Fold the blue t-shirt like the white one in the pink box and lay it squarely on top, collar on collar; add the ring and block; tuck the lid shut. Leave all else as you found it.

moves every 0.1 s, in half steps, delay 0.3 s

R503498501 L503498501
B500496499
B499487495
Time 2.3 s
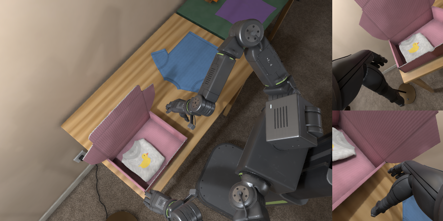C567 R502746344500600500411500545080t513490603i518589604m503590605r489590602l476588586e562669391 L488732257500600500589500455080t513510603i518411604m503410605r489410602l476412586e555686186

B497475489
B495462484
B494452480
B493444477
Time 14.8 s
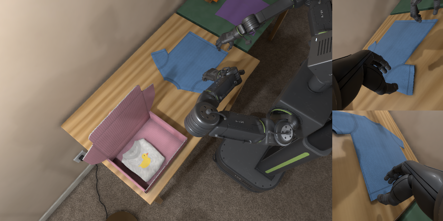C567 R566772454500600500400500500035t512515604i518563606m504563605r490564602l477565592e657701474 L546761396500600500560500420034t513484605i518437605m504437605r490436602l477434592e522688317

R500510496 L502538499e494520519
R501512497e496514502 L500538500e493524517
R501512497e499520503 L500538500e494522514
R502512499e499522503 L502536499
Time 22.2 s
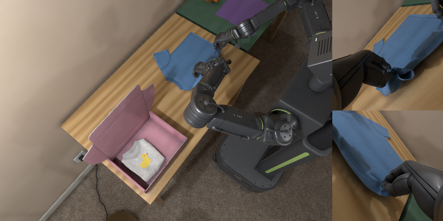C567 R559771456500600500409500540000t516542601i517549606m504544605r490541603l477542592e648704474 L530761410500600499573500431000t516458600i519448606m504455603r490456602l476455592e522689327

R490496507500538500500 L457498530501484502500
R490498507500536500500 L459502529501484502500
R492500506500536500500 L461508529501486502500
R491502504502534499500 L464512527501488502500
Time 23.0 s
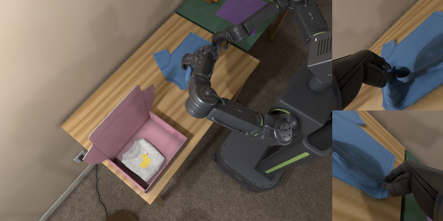C567 R556771458500600500433500575000t516542601i517549606m504544605r490541603l477542592e637704472 L516762421500600499583499444000t516458600i519448606m504455603r490456602l476455592e524692336

R495506503502520499500e471486487 L477526516501492502500
R496508502502518499500e474486488 L482528513503494501500
R496508502500514500500e476484487 L485528510502494499500
R498508501500512500500e479486488 L488528508
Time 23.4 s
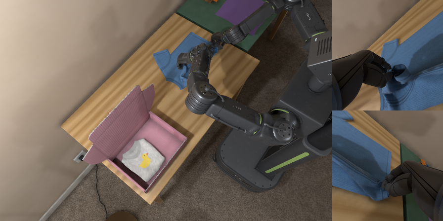C567 R554772459500600500445500584000t516542601i517549606m504544605r490541603l477542592e632702470 L511766425500600499586499450000t516458600i519448606m504455603r490456602l476455592e524696342

R498508501500510500500e482492491 L490526507501496502500
R498506501500508500500e488496495 L494524505
R500506500500506500500 L495522503501498502500
R500504500 L498514501500498500500
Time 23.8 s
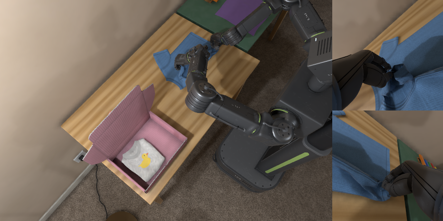C567 R554774460500600500453500588000t516542601i517549606m504544605r490541603l477542592e629700468 L508772427500600500588500452000t516458600i519448606m504455603r490456602l476455592e524700344

R502502499
hold
hold
L503490496
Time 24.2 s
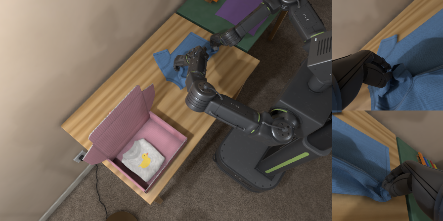C567 R553775460500600500455500589000t516542601i517549606m504544605r490541603l477542592e627700468 L508775427500600499588500453000t516458600i519448606m504455603r490456602l476455592e524702346

R502494499 L503484496500502500500
R504492498 L505478493e502484495
R504492496 L507476492
R504494496 L510480488500502500500
R505494497 L512484487
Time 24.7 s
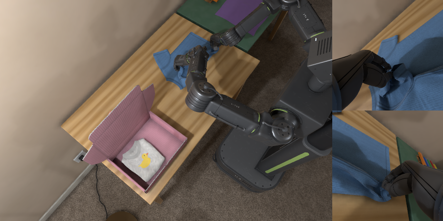C567 R554775460500600500455500589000t516542601i517549606m504544605r490541603l477542592e628700468 L508773427500600500588500453000t516458600i519448606m504455603r490456602l476455592e524700345

R505496497 L515492481500504500500
R505498497 L519498479
R505500497 L519506479
R505500497 L514510484500502500500
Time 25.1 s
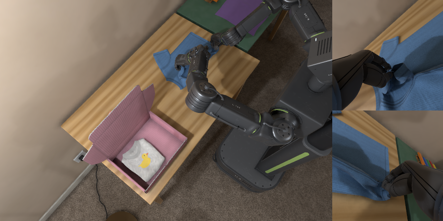C567 R554774460500600500455500589000t516542601i517549606m504544605r490541603l477542592e628699468 L510770425500600500587500452000t516458600i519448606m504455603r490456602l476455592e524698343

R506502495 L510516488
R506504495 L509518491
R504504496 L506520495
R504504498 L504518496
